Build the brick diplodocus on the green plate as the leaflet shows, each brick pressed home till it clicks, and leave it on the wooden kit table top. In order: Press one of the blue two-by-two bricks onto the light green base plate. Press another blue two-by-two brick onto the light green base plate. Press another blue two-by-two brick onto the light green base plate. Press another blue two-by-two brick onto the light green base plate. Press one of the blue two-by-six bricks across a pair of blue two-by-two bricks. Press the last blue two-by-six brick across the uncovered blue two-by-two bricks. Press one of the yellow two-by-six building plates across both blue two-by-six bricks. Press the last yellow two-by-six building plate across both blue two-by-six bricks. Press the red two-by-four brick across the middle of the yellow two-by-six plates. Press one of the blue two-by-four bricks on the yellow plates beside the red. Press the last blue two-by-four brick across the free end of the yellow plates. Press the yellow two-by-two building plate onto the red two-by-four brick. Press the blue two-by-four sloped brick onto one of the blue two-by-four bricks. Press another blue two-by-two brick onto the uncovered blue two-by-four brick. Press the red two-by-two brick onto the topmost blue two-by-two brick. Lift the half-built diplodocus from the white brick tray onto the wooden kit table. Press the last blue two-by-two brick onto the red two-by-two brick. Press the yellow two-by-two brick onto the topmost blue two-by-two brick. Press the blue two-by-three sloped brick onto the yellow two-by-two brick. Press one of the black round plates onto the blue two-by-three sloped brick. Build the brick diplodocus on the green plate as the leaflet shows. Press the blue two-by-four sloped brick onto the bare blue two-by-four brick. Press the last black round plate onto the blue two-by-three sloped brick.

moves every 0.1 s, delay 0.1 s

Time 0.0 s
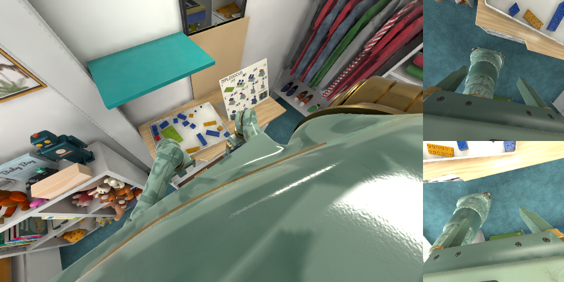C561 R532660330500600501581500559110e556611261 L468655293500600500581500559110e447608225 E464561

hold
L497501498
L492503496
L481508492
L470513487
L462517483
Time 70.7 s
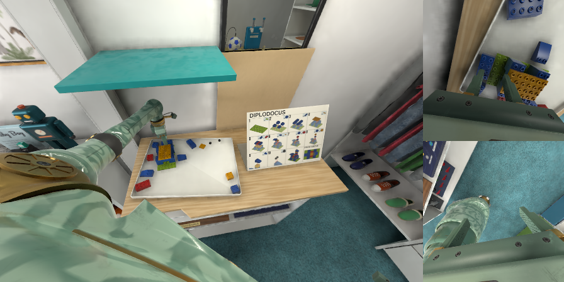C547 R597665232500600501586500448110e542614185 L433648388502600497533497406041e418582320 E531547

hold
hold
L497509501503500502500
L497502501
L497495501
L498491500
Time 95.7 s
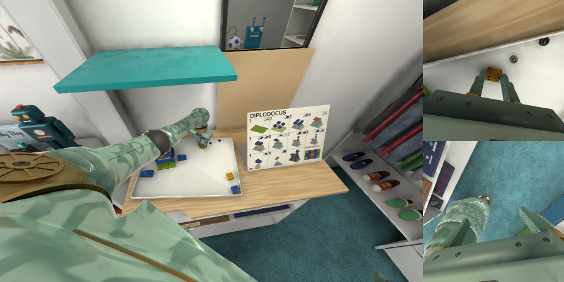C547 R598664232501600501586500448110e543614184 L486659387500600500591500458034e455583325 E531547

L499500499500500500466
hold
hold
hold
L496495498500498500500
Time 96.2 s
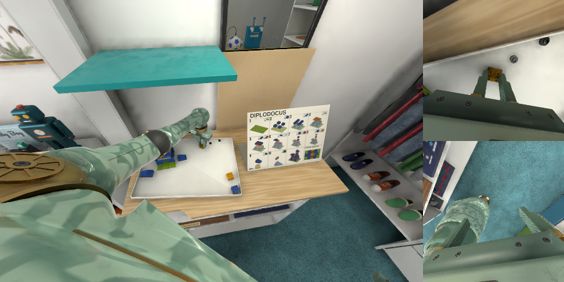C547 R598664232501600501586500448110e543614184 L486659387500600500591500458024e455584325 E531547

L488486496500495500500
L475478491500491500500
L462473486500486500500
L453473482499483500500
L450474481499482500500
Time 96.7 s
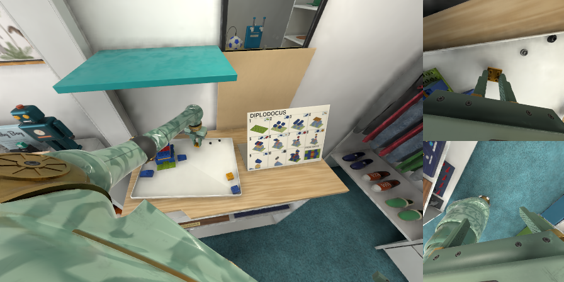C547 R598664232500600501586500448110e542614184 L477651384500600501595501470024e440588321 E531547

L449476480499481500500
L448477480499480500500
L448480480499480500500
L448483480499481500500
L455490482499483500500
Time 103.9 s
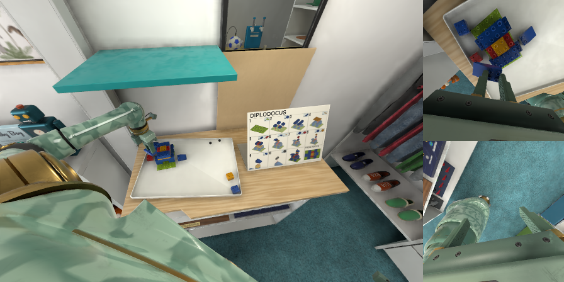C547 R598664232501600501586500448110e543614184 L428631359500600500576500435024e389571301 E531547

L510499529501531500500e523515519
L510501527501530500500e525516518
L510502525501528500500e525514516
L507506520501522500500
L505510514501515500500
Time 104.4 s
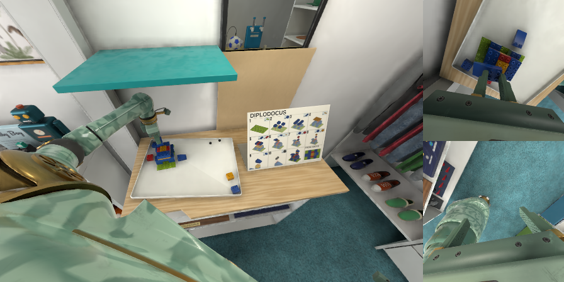C547 R598664232501600501586500448110e543614184 L433632373500600500536499407024e400577309 E531547

L502509507
L501506502
L500504499500500500500
hold
L500501500
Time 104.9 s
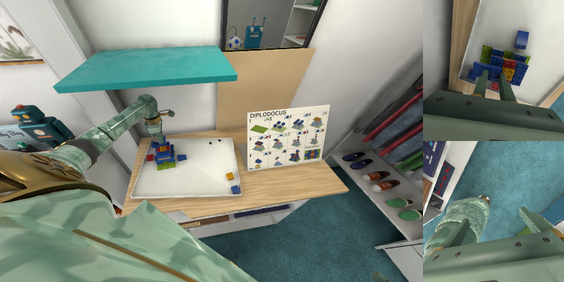C547 R598664232501600501586500448110e543614184 L434636376500600500523500403024e404580311 E531547

hold
hold
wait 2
L499500498
L499500497
L500500497
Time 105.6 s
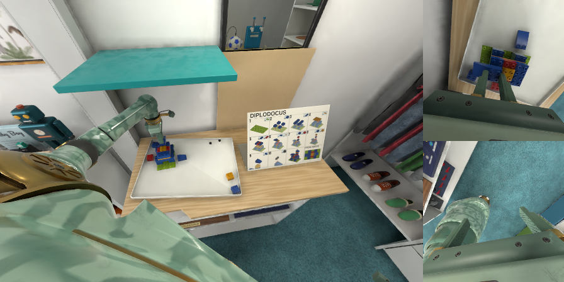C547 R598664232501600501586500448110e543614184 L434636376500600500523500403024e404580310 E531547

L500501499
L500502500
L500504500
L500507500
L500509499
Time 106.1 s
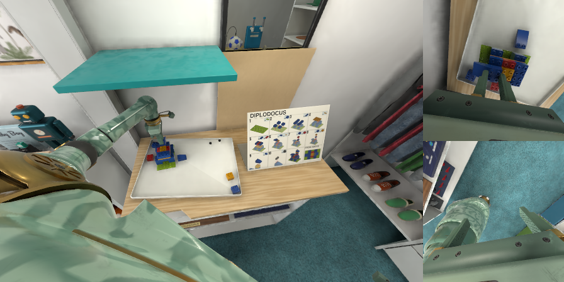C547 R598664232501600501586500448110e543614184 L434637376501600500523500403024e404580310 E531547

L500509499
hold
hold
L500503499
L500499499500501500510
L500498499500501500509
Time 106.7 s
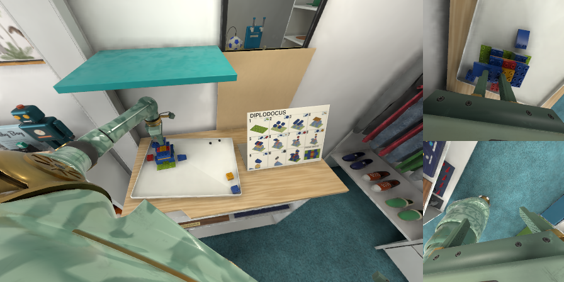C547 R598664232501600501586500448110e543614184 L434638376500600500522500403026e404580310 E531547

L500498500500500500500
L500499500
L500498500
L497491502500501500500
L492485505500503500500
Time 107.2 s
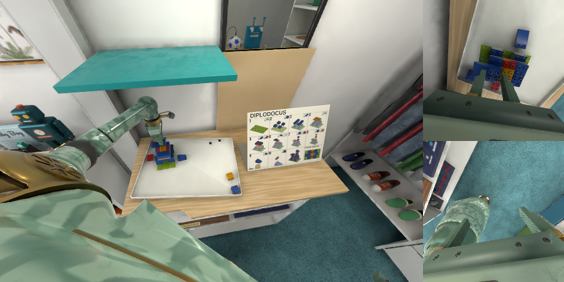C547 R598664232501600501586500448110e543614184 L434637376500600500522500403033e404580310 E531547

L481489512500508500500
L471500519500512500500
L467514522500513500500
L470525520501512500507
L479534514501509500500
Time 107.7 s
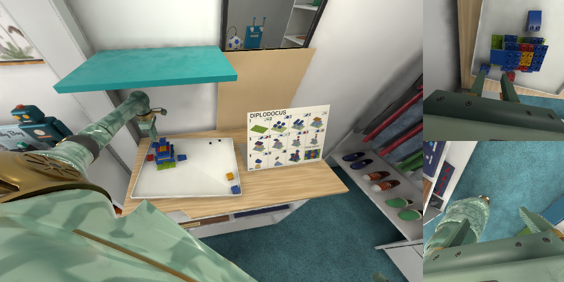C547 R598664232501600501586500448110e543614184 L420639385501600499504499400040e407578314 E531547

L486537509501506501500
L493532504
L498523502
L500512500
L500504500500500500500
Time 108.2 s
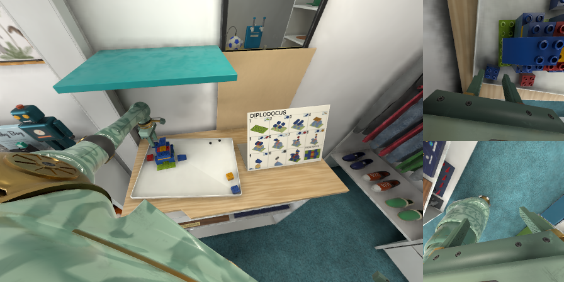C547 R598664232501600501586500448110e543614184 L416652387500600500498500400040e414581317 E531547

hold
hold
L500503501501502500500
L501506502501503500500
L501508502500503500500
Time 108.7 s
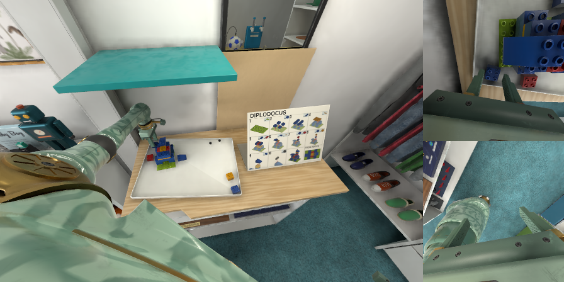C547 R598664232501600501586500448110e543614184 L416654388500600500496500400040e415581317 E531547

L500509501
L500507500
L500505500
hold
hold
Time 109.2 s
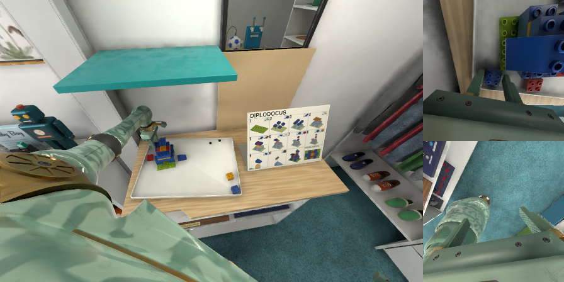C547 R598664232501600501586500448110e543614184 L416657388500600500495500400040e418582319 E531547

hold
L500500499500499500460
hold
L500500500500500500500
hold
L500493500
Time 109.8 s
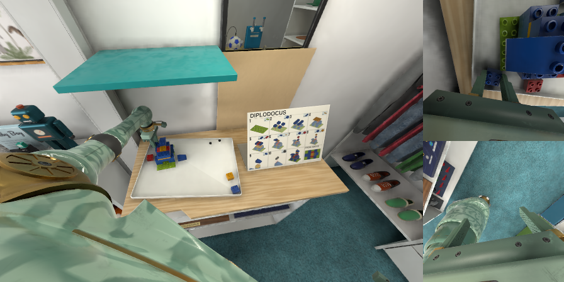C547 R598664232501600501586500448110e543614184 L416657388500600500495500400030e418582319 E531547

L500481499
L501467497500499500500
L504455493500498500500
L510451486500496500500
L516454477499494500500
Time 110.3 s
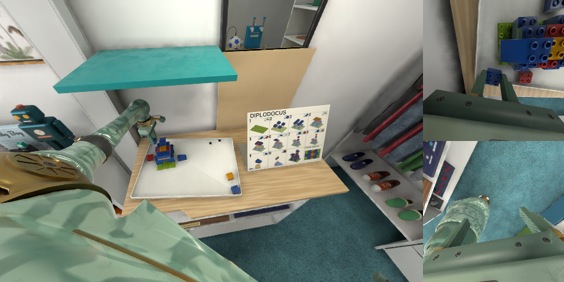C547 R598664232501600501586500448110e543614184 L418642386500600501497501400030e407579314 E531547

L523465468499491499500
L530480461499489499500e475494481
L533494457499488499500e481498482
L533504457498488499500
L528510464498490499500
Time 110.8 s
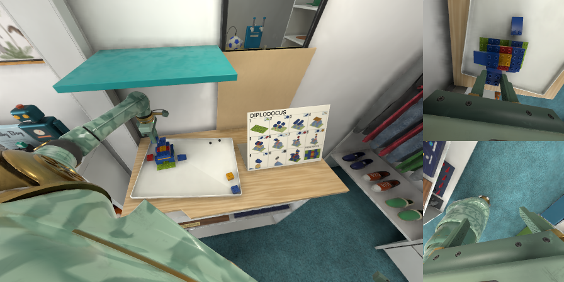C547 R598664232501600501586500448110e543614184 L432631368500600501515501401030e395576304 E531547

L519515476499493499500
L510516487
L504511495500499500500
L501506499
L500503500
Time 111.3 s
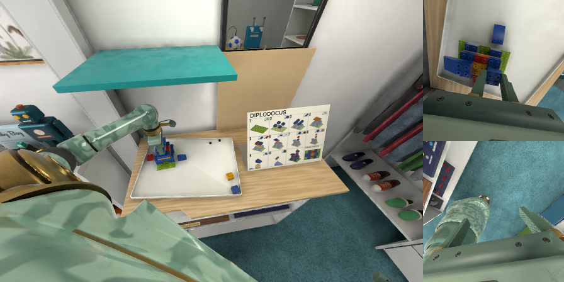C547 R598664232501600501586500448110e543614184 L439637359500600500523500403030e395578302 E531547

hold
hold
hold
L500500501
L500501502
L500502502
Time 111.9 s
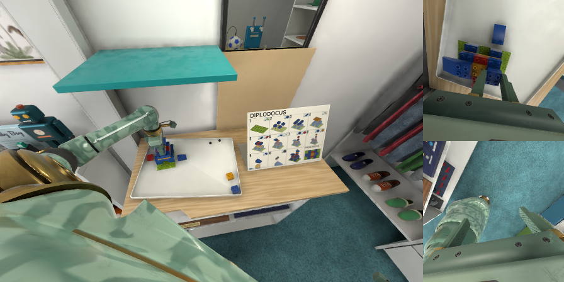C547 R598664232501600501586500448110e543614184 L439638360500600500523500403030e396579302 E531547

L500502501
L500502500
L500504500
L500507500
L500509500
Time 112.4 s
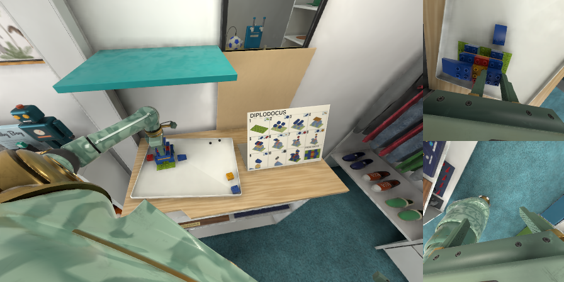C547 R598664232501600501586500448110e543614184 L439639360500600500523500403030e396580302 E531547

L500509499
L500507499
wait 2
L500503499
L500499499499500500510
Le501502499
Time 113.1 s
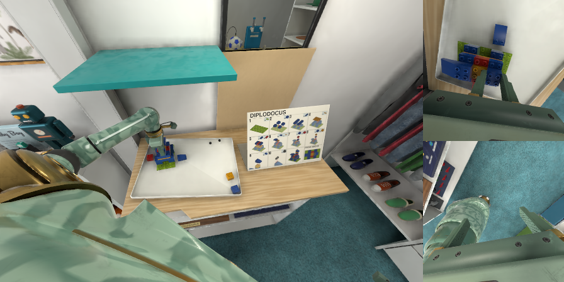C547 R598664232501600501586500448110e543614184 L439640360500600500523500403040e396580302 E531547

hold
hold
L500497500
L498489501
L494481501
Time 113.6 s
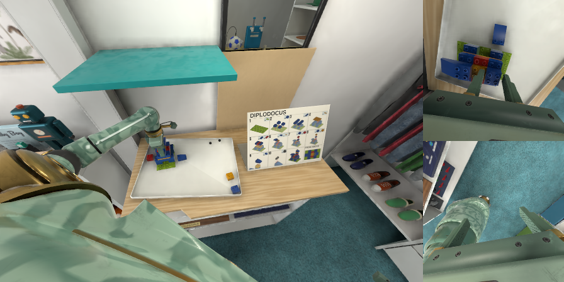C547 R598664232501600501586500448110e543614184 L439639360500600500523500403040e397580302 E531547

L480485503
L467495505500501500500
L460511507e492500488
L460524507500501500500e499511487
L465533505
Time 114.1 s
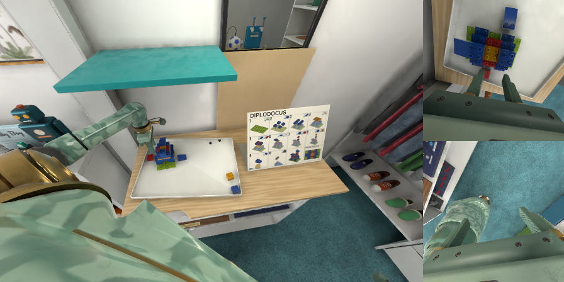C547 R598664232501600501586500448110e543614184 L425637363500600500522500402040e392575300 E531547

L472535504
L482531503
L492523502
L498513500
hold
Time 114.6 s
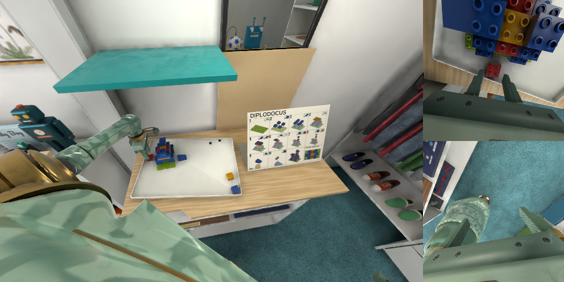C547 R598664232501600501586500448110e543614184 L415652364500600500521499402040e395583296 E531547

hold
hold
L501503501500501500500
L502506502
L502508501
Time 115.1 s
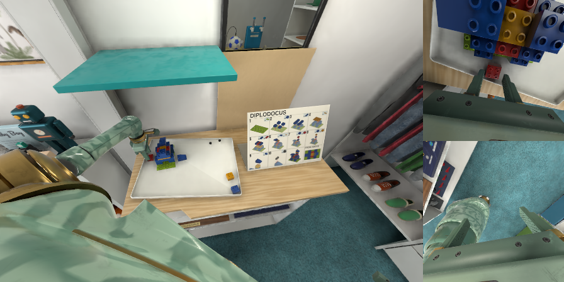C547 R598664232501600501586500448110e543614184 L415654365500600500520500402040e396584297 E531547

L501509500
L500508500
L500505500
hold
hold
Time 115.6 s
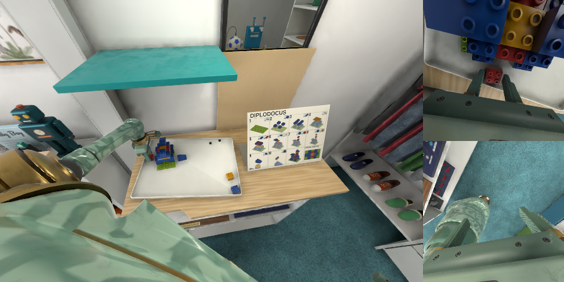C547 R598664232501600501586500448110e543614184 L415657365500600500520500402040e397585297 E531547

L500500500500500500460
hold
hold
hold
L500498499
L501488499
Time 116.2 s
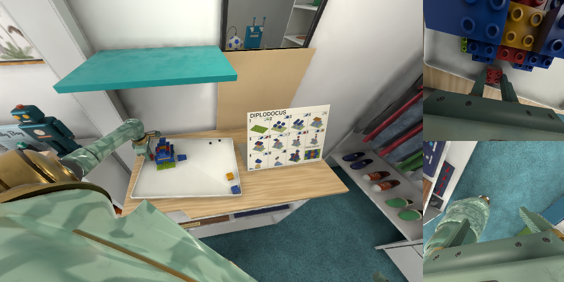C547 R598664232501600501586500448110e543614184 L415657365500600500520500402030e398585297 E531547

L502475499
L507462499
L514456497500500500500e487480503
L524454495e490480506
L532458493500499500500e493481510
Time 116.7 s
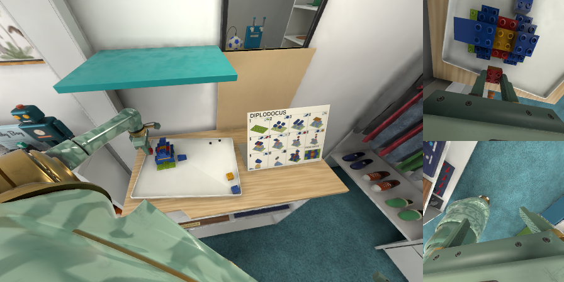C547 R598664232501600501586500448110e543614184 L420641364500600501520501402030e392579297 E531547

L539466492e499485513
L540476491499499499500e504491514
L531493493e508501510
L518508496e509510504
L508512499
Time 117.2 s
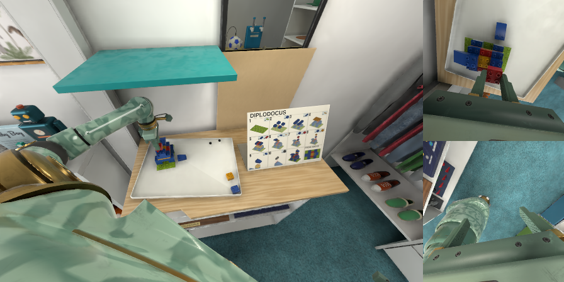C547 R598664232501600501586500448110e542614184 L437630360500600500522500402030e393574303 E531547

L503508500
L501504499
L500502499
hold
hold
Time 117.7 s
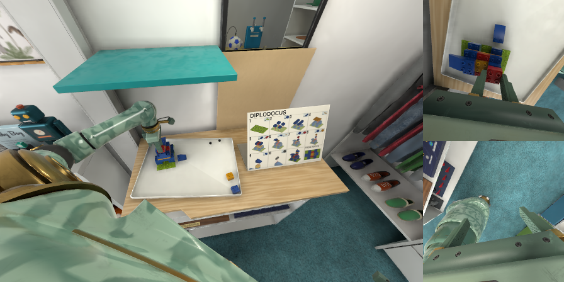C547 R598664232501600501586500448110e543614184 L438633360500600500522500402030e394576302 E531547

hold
L500501500500499500500
L500502499
L500503499
L500504500
L500507500
L500509500
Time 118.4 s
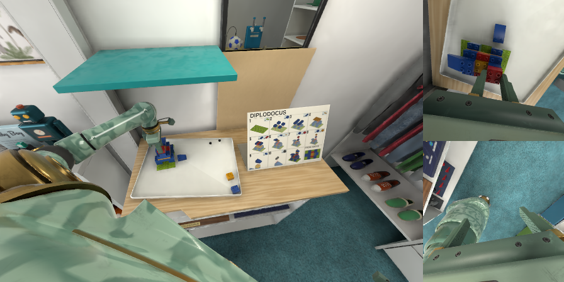C547 R598664232501600501586500448110e543614184 L438634360501600500523500403030e394577302 E531547

L500509500
hold
hold
L499503500
L499499499500500500510
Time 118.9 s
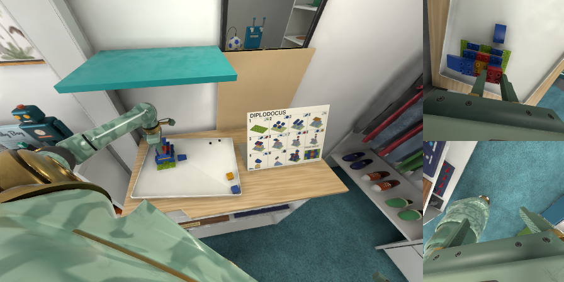C547 R598664232500600501586500448110e542614184 L438635360500600500523500403030e394577302 E531547

L500498499500500500509
L500498500
hold
hold
hold
L500489502500504500500
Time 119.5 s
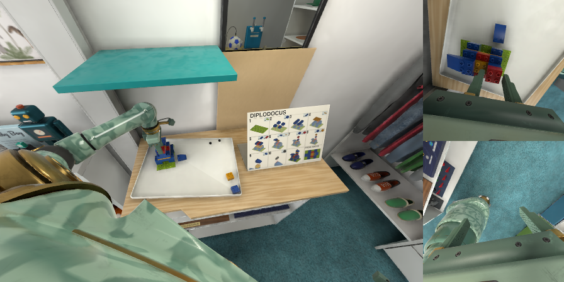C547 R598664232501600501586500448110e543614184 L438634360501600500523500403039e394577302 E531547

L499479504500510500500
L498479507500520500500e500492507
L498487510500527500500e505500506
L498495512500531500500e508506505
L497500512501532501534e509507505
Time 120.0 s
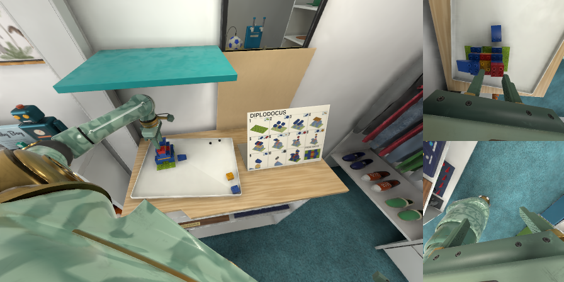C547 R598664232501600501586500448110e543614184 L437627364501600500492500400039e395575305 E531547

L497503512501532501500e510509504
L497505512500532500500e511510504
L497507512500532500500
L497508512501532500500
L498508512501532500500
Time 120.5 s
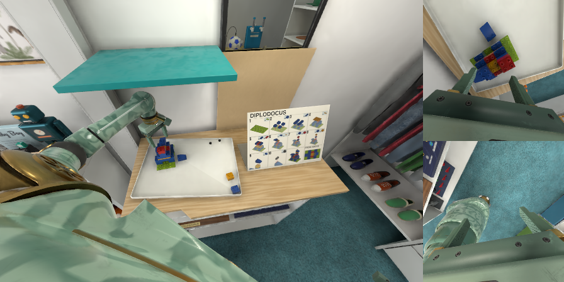C547 R598664232501600501586500448110e543614184 L435630370500600499438500421073e401579307 E531547

L498507512501532500500
L498508512501532500500
L497508511501530500500
L498507509501524500500e511507503
L498506506501517501500
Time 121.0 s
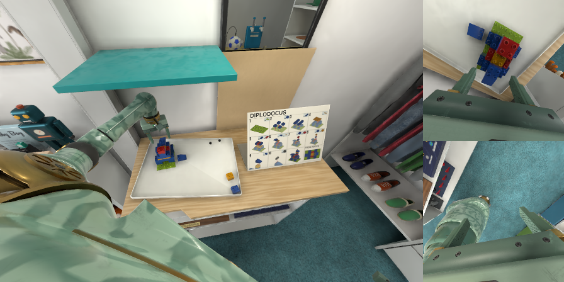C547 R598664232501600501586500448110e543614184 L434633376501600499408500462073e405582310 E531547

L499503503501509500500
L500501501500503500500
hold
hold
L499500499
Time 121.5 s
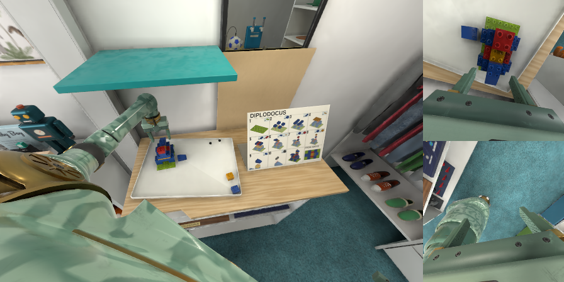C547 R598664232501600501586500448110e543614184 L434635378500600499403500477073e408583311 E531547

L497500499 B501499499
L494499498 B502498498
L491499497500499500500 B503497496
L487500495 B504496494
L484500494500499500500 B506494493
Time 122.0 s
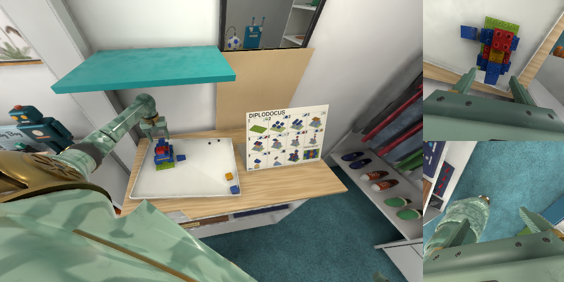C547 R598664232501600501586500448110e543614184 L431635377500600500403500476073e406582309 E531547

L481500493500498500500 B507492491
L478499493500497500500 B508491490
L475499491 B509491489
L472499490500498500500 B510490488
L471501489500497500500 B511489487
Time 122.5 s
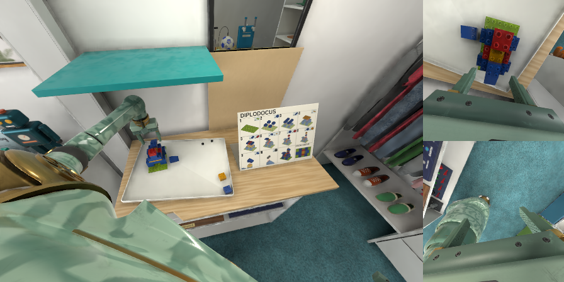C547 R598664232501600501586500448110e542614184 L421635373500600500404500473073e399580305 E531547

L470500488500497501500e485497484 B511489486
L470500487500497501500 B512488485
L469500487500497500500 B512488485
L469499487500497500500 B512488486
L469499486500497500500 B511488486
